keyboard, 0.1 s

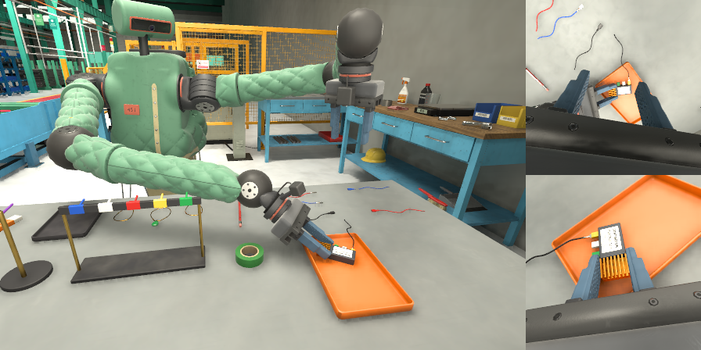R 147 367 501, 79 53 -31, -37 1 -93, 33. L 202 140 612, 7 99 8, 75 0 -66, 61. Camera 1209, 1 37 93, 100 -2 0

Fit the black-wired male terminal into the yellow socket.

R> z13
